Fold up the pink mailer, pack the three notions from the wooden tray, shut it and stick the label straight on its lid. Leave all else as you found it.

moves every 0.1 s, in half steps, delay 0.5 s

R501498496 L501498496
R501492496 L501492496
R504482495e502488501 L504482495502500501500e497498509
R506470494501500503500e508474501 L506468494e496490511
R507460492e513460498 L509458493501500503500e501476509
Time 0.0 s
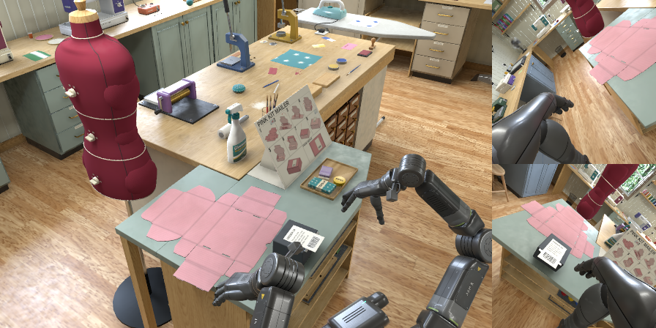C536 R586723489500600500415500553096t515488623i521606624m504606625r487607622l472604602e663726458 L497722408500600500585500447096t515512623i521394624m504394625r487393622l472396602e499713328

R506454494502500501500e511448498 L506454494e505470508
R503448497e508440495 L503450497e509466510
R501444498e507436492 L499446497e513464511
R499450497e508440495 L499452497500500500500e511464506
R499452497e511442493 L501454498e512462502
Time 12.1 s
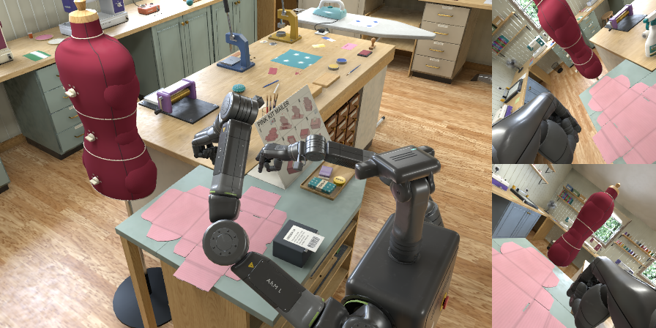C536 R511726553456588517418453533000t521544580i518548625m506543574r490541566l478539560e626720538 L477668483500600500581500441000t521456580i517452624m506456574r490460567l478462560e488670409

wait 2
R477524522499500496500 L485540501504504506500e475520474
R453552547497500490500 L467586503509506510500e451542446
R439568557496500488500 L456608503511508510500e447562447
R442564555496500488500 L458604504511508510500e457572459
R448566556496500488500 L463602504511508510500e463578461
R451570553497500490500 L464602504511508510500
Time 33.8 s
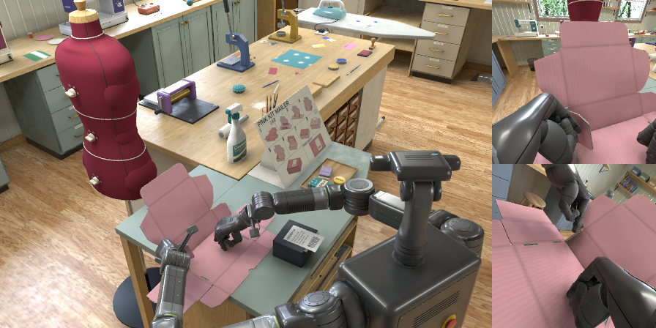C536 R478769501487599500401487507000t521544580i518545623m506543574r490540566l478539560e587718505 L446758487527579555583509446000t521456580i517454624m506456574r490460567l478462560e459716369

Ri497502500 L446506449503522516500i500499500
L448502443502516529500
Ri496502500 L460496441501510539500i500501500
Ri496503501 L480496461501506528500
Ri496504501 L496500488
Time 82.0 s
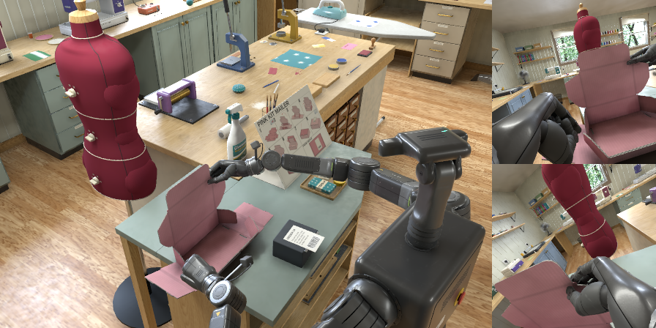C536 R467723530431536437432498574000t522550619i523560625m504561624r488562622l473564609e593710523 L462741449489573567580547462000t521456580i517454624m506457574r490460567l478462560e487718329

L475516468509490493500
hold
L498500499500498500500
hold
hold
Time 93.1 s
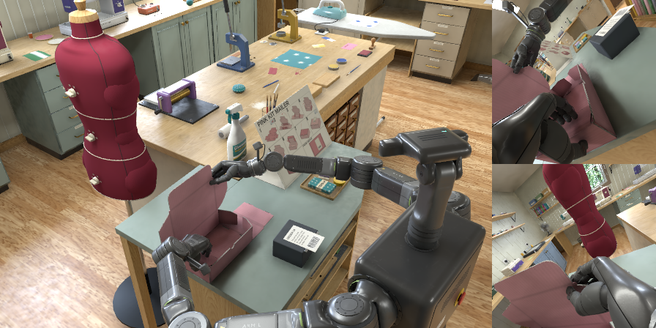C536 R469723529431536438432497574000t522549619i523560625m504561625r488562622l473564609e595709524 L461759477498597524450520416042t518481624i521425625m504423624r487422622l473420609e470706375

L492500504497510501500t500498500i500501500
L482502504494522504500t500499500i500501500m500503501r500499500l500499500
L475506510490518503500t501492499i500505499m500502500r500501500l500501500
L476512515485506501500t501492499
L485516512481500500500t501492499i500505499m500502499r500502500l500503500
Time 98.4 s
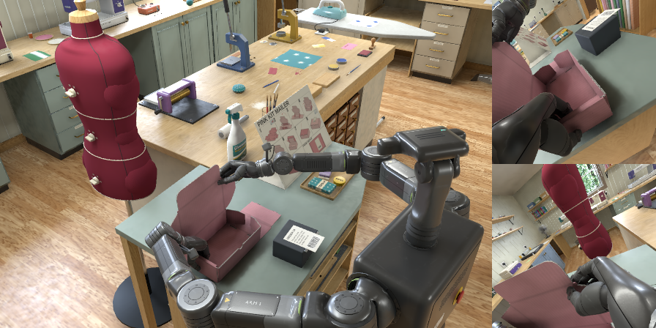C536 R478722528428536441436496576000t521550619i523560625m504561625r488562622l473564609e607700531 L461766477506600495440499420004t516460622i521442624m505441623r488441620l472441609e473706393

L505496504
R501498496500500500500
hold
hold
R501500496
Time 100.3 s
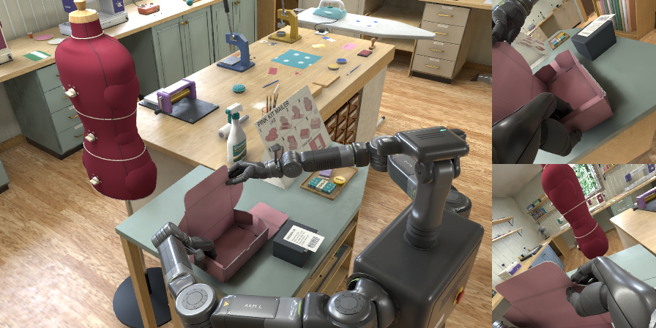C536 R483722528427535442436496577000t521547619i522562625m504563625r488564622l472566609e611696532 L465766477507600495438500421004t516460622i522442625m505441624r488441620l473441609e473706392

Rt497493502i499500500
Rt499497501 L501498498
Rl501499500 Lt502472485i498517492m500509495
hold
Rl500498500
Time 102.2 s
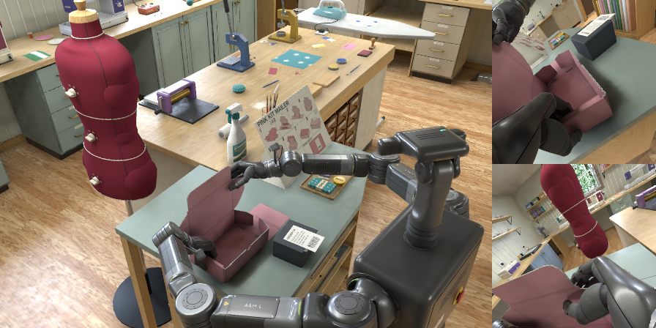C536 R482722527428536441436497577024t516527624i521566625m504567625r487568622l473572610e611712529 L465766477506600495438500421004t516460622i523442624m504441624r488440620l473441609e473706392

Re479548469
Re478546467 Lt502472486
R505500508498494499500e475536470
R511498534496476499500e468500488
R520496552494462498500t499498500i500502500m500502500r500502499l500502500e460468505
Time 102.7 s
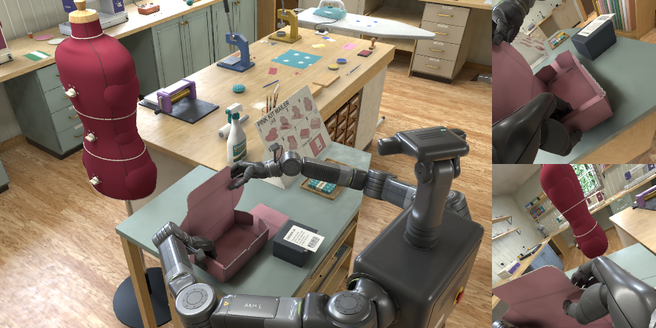C536 R482722527428536441436497577024t516527624i521566625m504567625r487568622l473572610e608726523 L465766477506600495438500421004t516460622i523442624m504441624r488440620l473441609e473706392

R537492562496470501500l500500499e478464513
R552494568499488502500t500497500i500503500m500503500r500502500
R557494567t500496500i500504500m500504500r500503500l500501500
R556494556503500499500t500497500i500503500m500502500r500502500l500501500
R567488516512496483500t500493500i500507500m500507500r500507500l500506500
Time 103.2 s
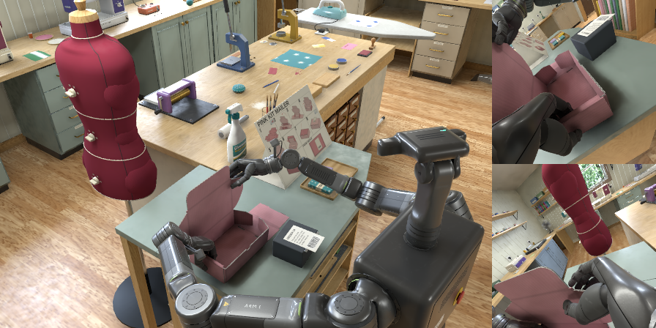C536 R485722533438535430425501566025t515527624i521567625m504567625r487568622l473573610e601729518 L465766477506600495438500421004t516460622i523442624m504441624r488440620l473441609e473706392

R576484466526490465500t500488500i500511500m500511500r500511500l500511500
R570488430533488457500t500484500i500515500m500515500r500514500l500515500
R552496410535488455500t500486500i500513500m500513500r500513500 Lt501473486m500510494
R522510397534486453500t500492500
R494518392534486453500l500501500
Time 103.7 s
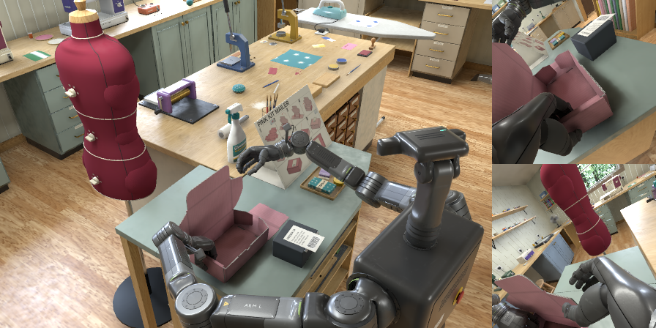C536 R500721547445540427421502561036t515522624i521572625m504572625r487573621l473575609e607725523 L465766477506600495438500421004t516460622i523442624m504441624r488440620l473441609e472706392

R479522388534486453500l500502500
R476524389533488455500e421454490
R474530395533488455500
R471540404535488455500
R459560424533486455500
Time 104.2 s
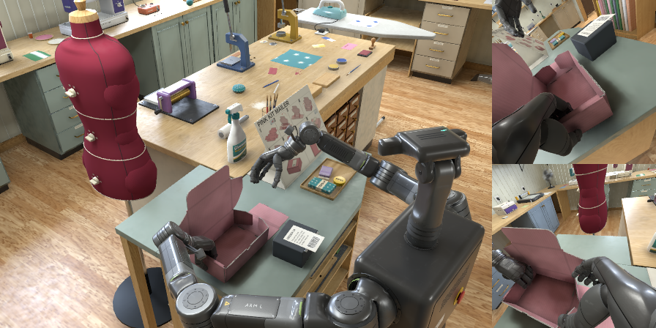C536 R512723524478577441418519555070t515505624i521589625m504589625r487589622l473590609e613716528 L465765477506600495438500421003t516460622i523442624m504441623r488441620l473441609e473706392

R448576445533486457500
R456564469527490467500
R472548483518494479500
R489552496510498491500
R501568498t500501500i500499500m500499500
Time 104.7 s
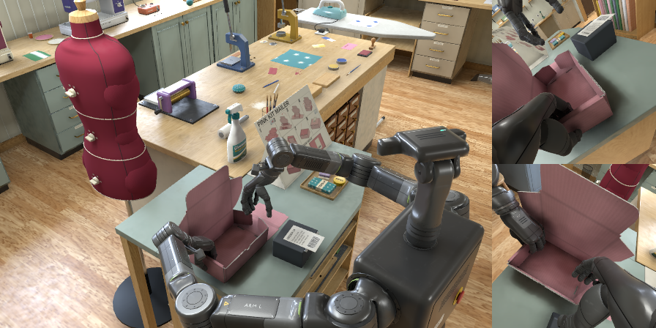C536 R504736499522592468424537554070t515504624i521589625m504589625r487590622l473590609e586705520 L465766477506600495438500421003t516460622i523442624m504442623r488441620l473441609e473706392

R502570501500500500500
R501562503498500499500r500499500l500501500
R500548500498500499500
R500532500497500497500i500501500r501500500l500502500
R499522502493498489500r500501500e481494482
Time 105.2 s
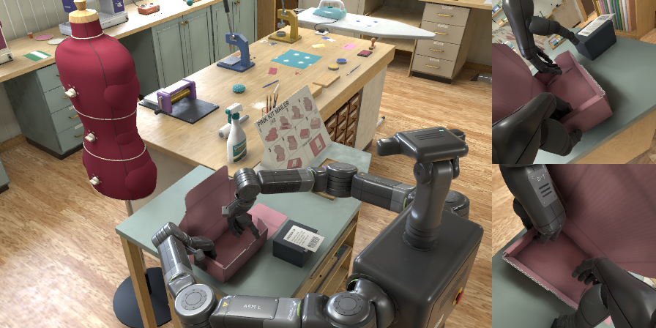C536 R498753495541590483429542556070t515504624i521589625m504589625r487590622l473590609e572707509 L465766477506600495438500421003t516460622i523442624m504442623r488441620l473441609e473706392

R496518505488498481500i500501500e468482469
R501520503489500483500e473490473
Rt500501500i501506500
R511518498496500494500i501508501m500502501
Ri501510501
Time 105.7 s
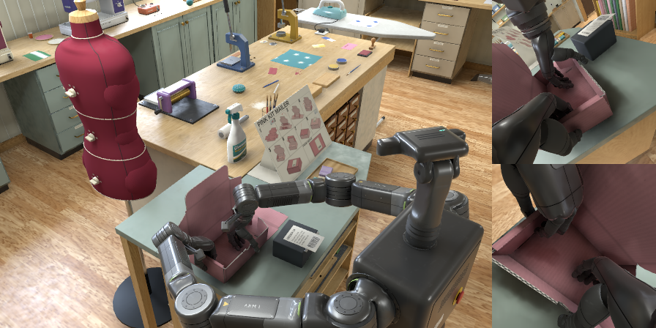C536 R497764496544588481430547554068t515504624i521586625m504589625r488589622l473590609e571711506 L465766477506600495438500421003t516460622i523442624m504442623r488441620l473441609e473706392

Rt501502501i502511501 Lt501473487i497518492l499501500
R512518496i502513500m500503500 Lt501476489i497517493m501510495
Rt501503500i502514500m501504500 Lt499483493i498513495m501508496r500501500
Rt501504500i502515499 Lt499488496i499509497m501506497
Ri503516499 Lt499490497i500507498m501504498r499500500
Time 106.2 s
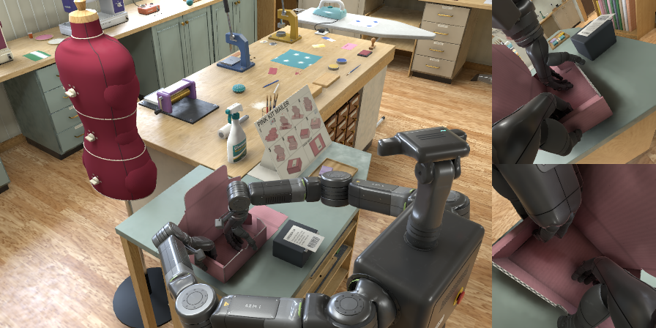C536 R495764497548585478433552552067t515503624i520582625m504587625r487590622l473590609e568709503 L465766477506600495438500421003t516460622i523442624m504442623r488441620l473441609e473706392

Ri503517499 Lt499492497i500506498m500503499l501500500
Ri503518499 Lt499493497i500505498m500502499
Ri503519498
Ri503520498 Lt500492498m500503499r500499501
Ri503520498m500503501 Lt500493498
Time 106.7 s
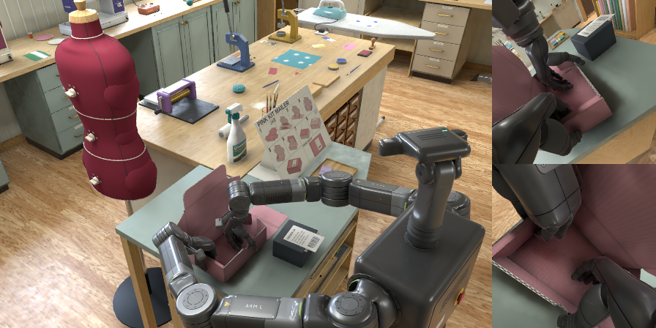C536 R496764496548585478433552552067t515505624i520583625m504589625r487590622l473590609e568709503 L465765477506600495438500421005t515461623i520442625m505442623r488441621l472442609e473706393

Ri503521498m499502501 L500498500i500505499
Rt500501500i504522497 Lr500501500
Ri504523497 L500498500t499494498m500503499
Ri504524496
Ri504525496 Lr500501500
hold
R507524498t500501500i501508499m500501500r500496500l499498500
R506528500t500508500i501499500m500498500r500492500l499494500 Lr500501500
R504530499t501520499i500492500m500495500r500493500e495504492
R506530500t502535495i500487499m500493499e495498492
R506528502t503544492i500485498m500493499e493502491
R502524507t503539493i500490498
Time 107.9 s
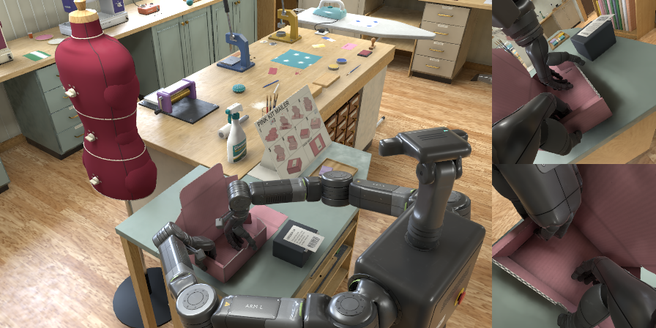C536 R496764496548585478433552552066t515505624i520584626m504589626r487589622l473589609e567709503 L465765477506600495438500421006t515462623i520441625m504441624r487440622l473441609e473706392

R499520508t503530492i500489497m500494500r500494500l500495500 Lt502493498r500502499
R497520508t502512498i500497500m500498502r500492500l500491500
R498520506t501506500i500501501 Lt504492498m500501500
R500518506t501498502i500507502m500503502r500497500l500497500
R500518506t501493503i501508502m500502503r500498500l500498500
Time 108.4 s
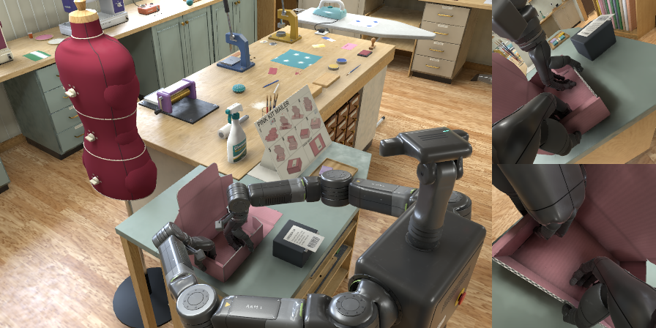C536 R496766496549584478433553552026t515529621i520566623m504575622r488581621l472584609e567708503 L464765477506600496438500421006t512463623i520441625m504442623r487441622l473441609e473706392

R500518506t501493503i501507502 Lt504491498
R500520506i501505502m500501503r500496500l500496500
R501520504t502514498i500501501m500503501r500493500l500493500 Lt503491497
R501520504t503531493i500495499m501500500 Lt503490497i500506498m500502500
Rt505542487i500490497m501498499
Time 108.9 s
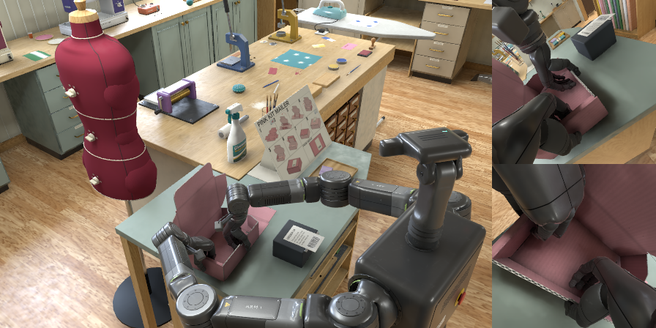C536 R494767497548585478432552552027t514525623i520564624m504568623r488573621l472575609e566708502 L464765477506600496439500421006t513463624i520442625m504442624r487443621l473441609e473706392

Rt505536489 L503500503
Rt503520494i500497499m500501501
Rt501505500i500503501m500506503
Rt501498502i500506502m500508503
Rt501495502i500507502m500509503
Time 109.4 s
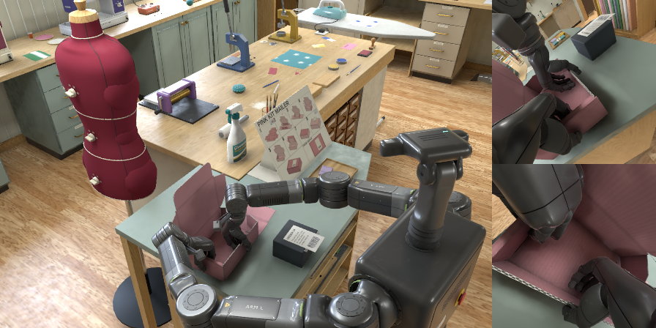C536 R494768498548585478432552552015t514531621i521558623m504563622r488566621l472568609e565708501 L464765477505600496439500421006t514463624i520442625m504443624r487443621l473441609e473706392

Rt500494502i500507501
Rt500495502i500508502m500510504
R506514502t500495501i500509502m500511504 Lt503482493i500509497m500502499
Rt500497501i500509503m500512504 Lt505471486i500515494m500505497r501502500l500501500
Rt500498501 Lt505467483i500518492m501507496r501503499
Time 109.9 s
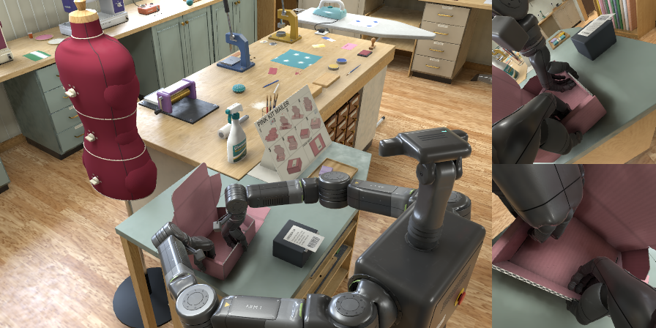C536 R493768498548585478432552552012t516533622i521559623m504560621r488566621l472568609e565708501 L464765477506600495439500421006t514463624i520442625m504443624r487443621l473441609e473706392

Rt500498501i500510503 Li500519492l500501500
Rt500499500 Lr500502499l500501500
Lr500501500l500501500
Li497520491l500501500
R506508502r500501500l500501500
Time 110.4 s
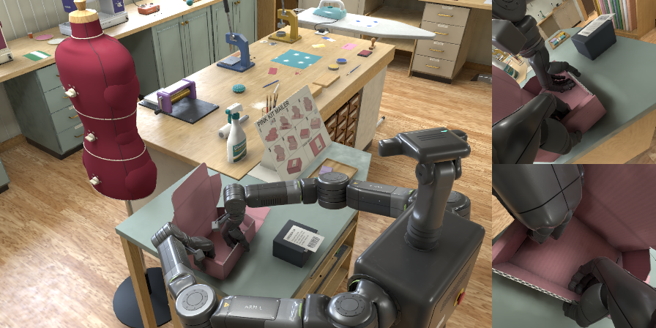C536 R493768498549584478433553552020t515524624i521559623m504560621r488566621l472568609e564708500 L464765477506600495439500421004t515461623i521441625m504444623r488444621l473442609e472706392

R506498502t500499500i500511503r500503500l500503500
R506484502t500498500i500513502m500513504r500507500l500507500 Li499519492r500501500l500501500
R506470502t500496500i500513502m500512503r500508500l500508500e500478506
R510454497t500497500i501510501m500507501r500506500e503466514
R520438492i500504500m500503500e512464526 Li496520491m500506497r500502500l500501500
R526430488t500502500i500498500m500498500r500498500l500498500e516468527
R523426489e514470520
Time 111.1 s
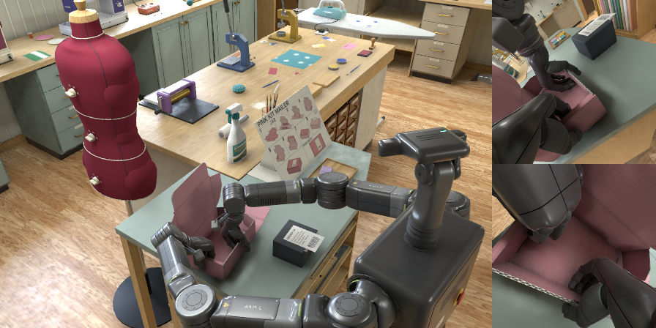C536 R493767498550583477434554552031t515522624i521566625m504569624r488569621l472571609e564707500 L464765477506600495439500421003t516461623i522441625m505444623r488446620l473444609e472706392

R516432497501488504500t500505500i500496500m500496500r500496500l500496500e516470521 Lt503470485i503518493m500507497r500504499l500501500
R511450510505464515500i500499500m500499500r500495500l500495500e527478531
R507466522509444522500t501509498i500496499m500498499r500498500l500498500e537488539
R502476529510438525500t501509498i500495499m500498499e543496539
R502486535511438527500t500501500i500499500m500499500e545502540 Lt502470485i501520492r501505498
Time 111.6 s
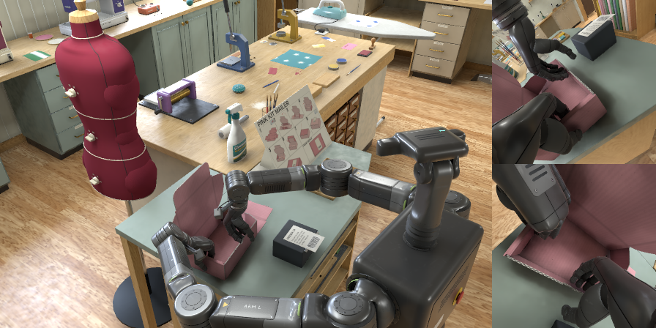C536 R497751497550583477434554552038t515521624i521573625m504573625r488573621l472575609e568698507 L465765477506600495438500421003t516460623i516442625m505443623r488446621l473445609e472706392

R500492536511438527500t500508499i500495500m500497500
R500498536512438526500t499494502i500502501m500499501
R500500536510438525500
R501500539509438527500 Lt501470484l500499500
R501502539509438527500
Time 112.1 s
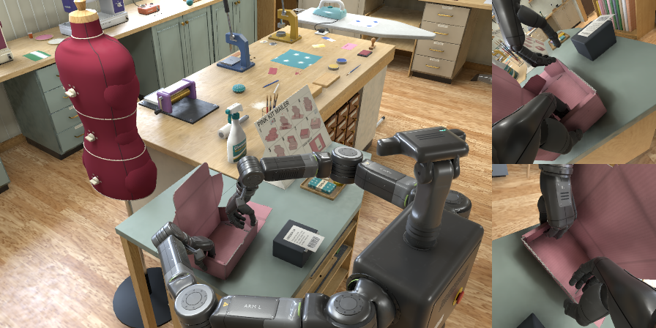C536 R498742504537593506408535517024t516530623i521568625m504570625r488570621l472572609e578695517 L464765477506600495438500421003t517460623i519441625m505443624r487446621l473446609e472706392

R500502540511436527500
R500504540511436527500
R500504540511438527500 Lt500470484l500501500
R500504542511438527500
R499504544512438526500
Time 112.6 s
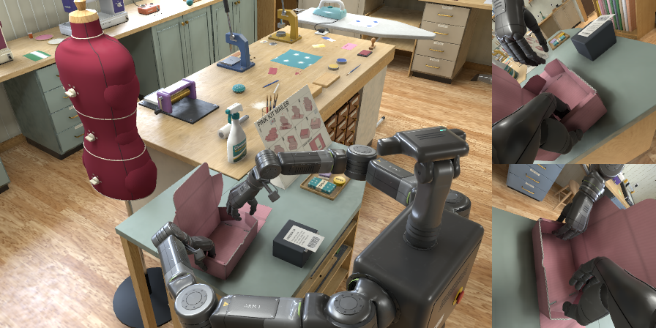C536 R496743515502596528408513463030t515525625i521570626m504569625r488570621l472572609e592700525 L464765477506600495438500421003t517460623i519441625m505443623r488447621l473445609e472706392

R497504544512438526500
R497504537510442525500
R499504527508458518500 Lt499470485l500499500
R499500515507476511500
hold
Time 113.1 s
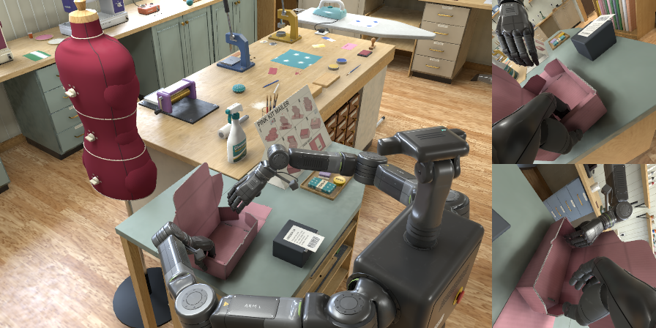C536 R493744526461588527443500418030t515524625i521570626m504569625r488570621l472572609e599709526 L465765477506600495438500421003t517460623i519441625m505443623r488447621l473446609e472706392

R503498499
hold
R502498501500500500500
hold
R503498499
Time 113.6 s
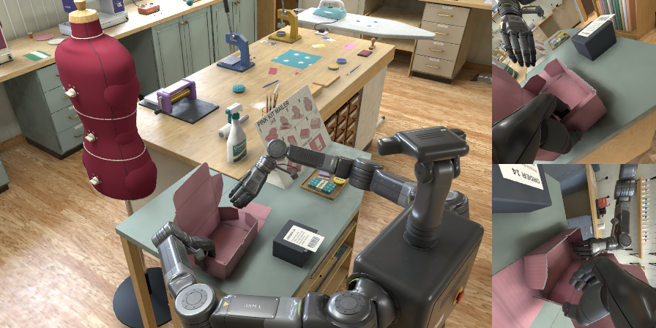C536 R492744532442580516473500404030t515524625i521570626m504569625r488570621l472572609e596712524 L465765477506600495438500421003t516461623i519441625m505443623r488447621l473445609e472706392

R486506503506506500500e490492498 Lt498468483i500520491r501505497l500501500
R451524512518520502500
R440540514522524504500t500501500i500499500r500499500l500499500
R466552507514514503500 Li503521491
R493556502t500503500i500498500m500499500r500497500l500497500 Ll500499500
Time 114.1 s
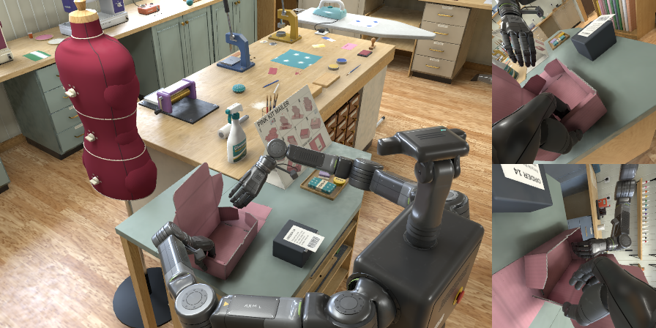C536 R492744532442580516473500404030t515524625i521570626m504569625r488570621l472572609e596712524 L465765477506600495438500421003t516461623i519442625m505443623r488447621l473445609e472706392

R504548501t501509498i500495499m500497499 Lr501504498
R503532499t500505500i500495500m500495500r500497500l500496500
R503516499t500504500i500495500m500495500r500496500l500495500
Ri500496500m500496500r500496500l500495500 Li503521490r500504498l500501500
Rt500504500i500495500m500495500r500496500l500495500
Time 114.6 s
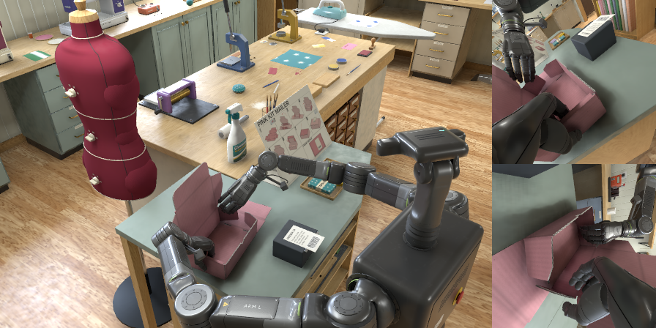C536 R483756536444576533460511409028t515526625i521569626m504569625r488569621l472571609e590714520 L464765477506600495438500421003t515460623i516442625m504443623r488447621l473446609e472706392

Rt500504500i500495500m500495500r500496500l500495500
R503496499t500504500i500495500m500495500r500496500l500495500 Lt498468483i494517493m500506498
Rt500504500i500495500m500495500r500495500l500495500
Rt500504500i500495500m500495500r500495500l500495500 Lt498467482i493518492l500499500
Rt500504500i500495500m500495500r500498500l500495500
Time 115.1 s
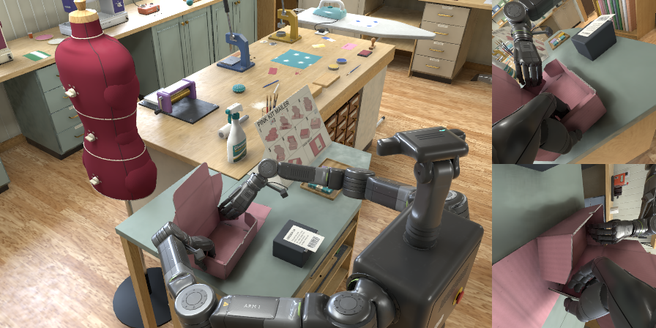C536 R483761536444576533460510409014t515532624i521561625m504562625r488563621l472563609e590717519 L464765477506600495438500421003t516461624i526442625m505444623r488446621l473446609e472706392

Rt500506498i500497499m500498499l499495500
Rt502520491i499490495m500495496r500497499 Lt500468483i496520491m500507497l500501500
Rt504532483i499484491m500491494r501495498l500498500
R504498499t505534481i499480490m501488494r501494497
R511498498t504531483r501494498
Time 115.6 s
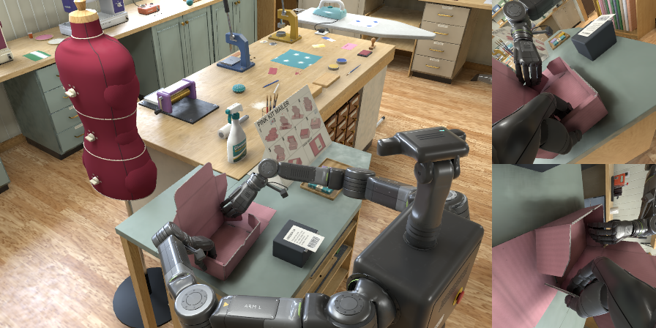C536 R483760536444576533461510409003t515537625i521554626m504556626r487558622l473556609e590716519 L465765477506600495438500421004t515461623i524441625m504443624r487446621l473445609e472706392

R519498494i498479490r500495498l499500500 L504500495
R527498491r500496499
R534500487 L503498492
R538502484e543504518 L503500492
R538504482 L501500492t501468483i494520491r501507497l501500499
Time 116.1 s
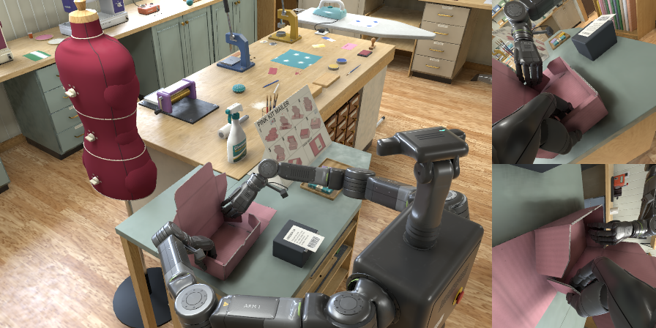C536 R483760535444576533461510409000t516542623i520554625m505555625r488556621l473552609e591717520 L465765477506600496438500421003t515461623i525442625m504443624r487445621l473446609e472706392

R534506482
R527510484 L501500496t503467483i497518492l502503499
R520510490 L501500496i501516493r502509496l502504499
R513510494
R510510497
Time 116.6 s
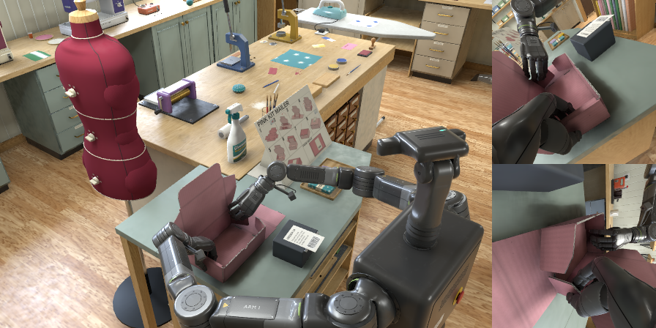C536 R491761531443576533460511409000t516542623i520554625m505554625r488554621l472552609e601718524 L465765476506600495438500422003t513461623i523443625m504443624r487443621l472443610e472706391

hold
Ri500478489m499491495
hold
Rt503518493i500487495m500495498
R506506500t500502500i500499500m501499500r500499500 Lt505467482r501508496l500504499
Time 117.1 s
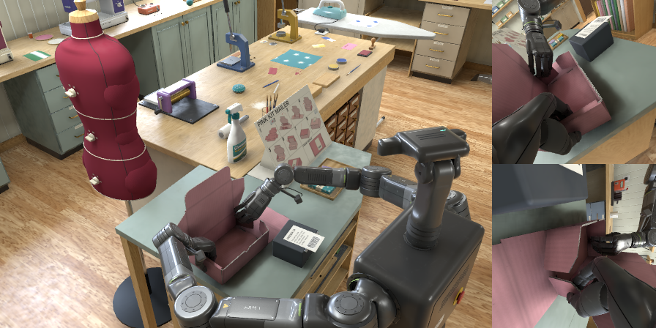C536 R494761529443575533460510409000t515542623i520554625m505554625r488554621l473552609e605719525 L465765476506600495437500422004t513462624i519444625m504443624r488443621l473442610e472706390

R508492496t500499500i500501500m501501500r500501500l500501500
R511466493t500499500i500502500m501502500r500502500l500502500
R517436483494510500500t501499499i500502499m501502499r500502500l500503500
R527412461482532504500t501499499i500503500m501502500r500503500l500503500
R527414437473548505500t501498501i501495500m499497501r500497501l500499500
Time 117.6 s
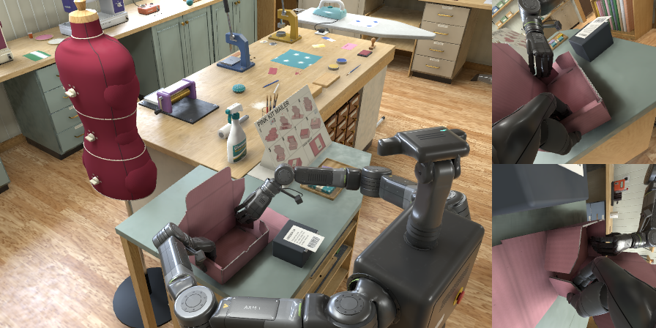C536 R495761529443575533461510409000t514541623i520555626m504555625r488554621l473552609e605719525 L465765476506600495437500422004t513462623i519444625m504443624r488443621l472442610e472706390

R515434416470550506500t500496502i501496501m498497501 Lt504468483i501518492r500505498
R499458404468550506500t500496501i501494500m499496500e493512495
R487472393468552506500t500502500i500497499m500499500r500497500e466532481
R482480391468552506500t502518494i500490496m500496498e448546468
R478480390468552507500t504532486i499484492m500492496
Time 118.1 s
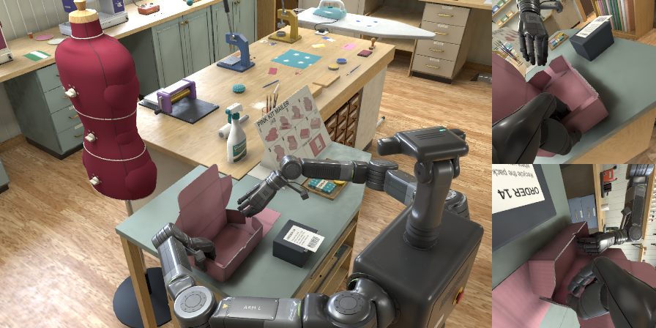C536 R500745521449578536442500418004t515538623i520557626m505557625r488557621l473555609e613714529 L465765476506600495438500422003t514461623i519443625m504443624r489445620l472445609e472706390

R474484389468556507500t505535481i498482491m500490495
R458496398468556507500t504524488i499485493m501495497 Lm501508496l499500500
R442510409468556507500t504514493i501489495m501497499
R423530430468556507500t502505498i499493498m500499500
R416540449470552506500t500496501i499498500m499501501e422526404
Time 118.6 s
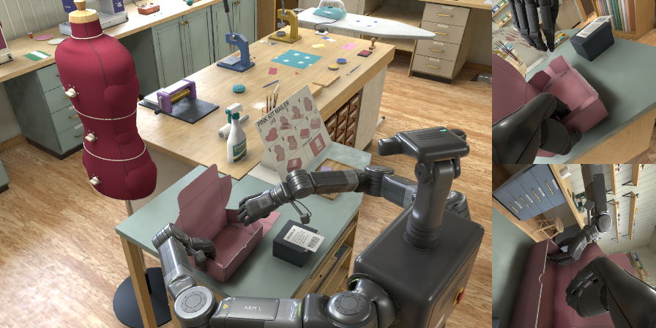C536 R497738493461586533413477457000t514543622i520551625m504551624r488551622l473553609e603722523 L465765476506600495438500421003t514461623i519442625m504443624r488445620l472446609e472706390

R434534464477538504500t500496501i499499500e441502434 Ll501500500
R459522477486524503500e464488466
R483510494495512502500e483490488
Rt502508497i499495498m501498499
Rt503522490i498488494m501494497
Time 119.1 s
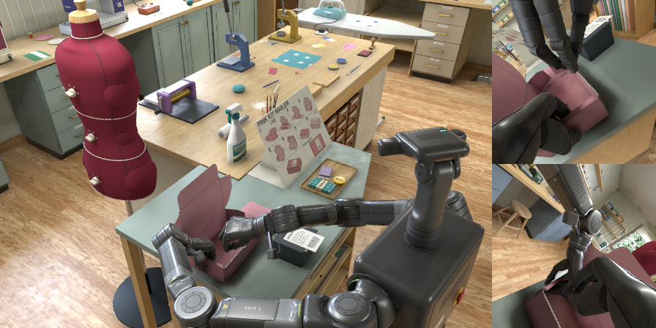C536 R479743470470593523407466515000t514544622i522551626m504551624r488551622l473553609e578734498 L465765476506600495438500421003t514461623i519442625m504443624r488445620l471445609e472706390

Rt505533481i498481490m501491495
Rt504523488i498486493m500494497
Rt503512494i500491496m500496498
R504498501t503503498i502495499m500498500
R505498504t502495501i503500501m501501501
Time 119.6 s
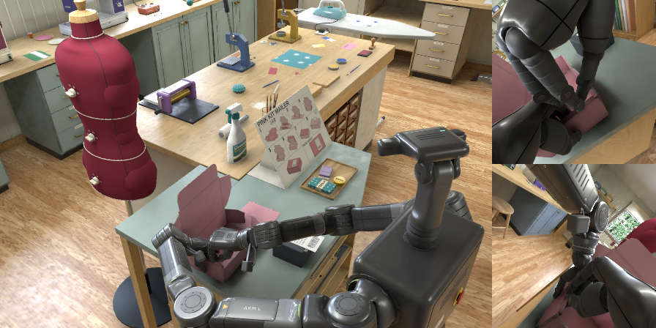C536 R474746467471593520410466527000t514544622i522550625m504551624r488551622l473553609e573733494 L465765475506600495438500421003t514461623i519443625m504443624r488445620l472445609e472706390

Rt501493501i500501501
R504498501m500501500
hold
Rt502510497i499494497m500497498
R504504501500496500500t504524489i498486493m501493496
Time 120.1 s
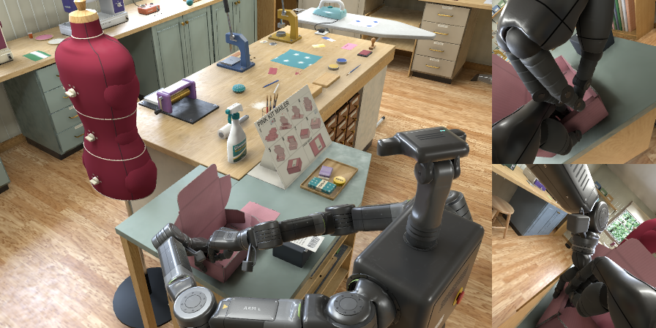C536 R474746468471593521410466527000t513545621i522550626m503551625r488551622l473553609e573733494 L465765475506600495438500421003t514461623i519443625m504443624r488445620l472445609e472706390

R508520507500480500500t505532483i498482490m501491495
R509532510499472502500t500491503i499503501m500500501
R508534507t500489505i499506503
R504528501500496500500t501490504
R502516501t500492503
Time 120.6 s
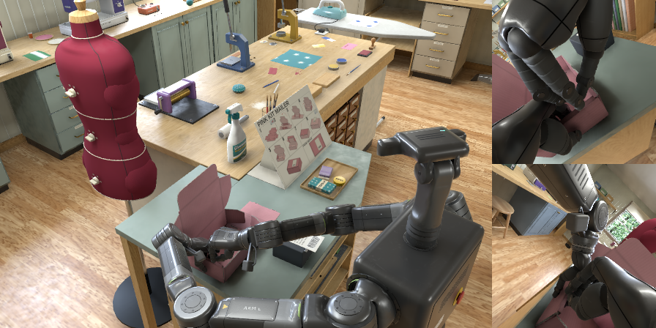C536 R474747468471593520409466526000t514545620i524549625m504550624r488551622l473553609e574733495 L465765475506600495438500421003t514461623i519442625m504443624r488445620l472445609e472706390

R502516501
R501516503499500497500t501491504
Ri499499500
hold
R501518503t501491503i499496499
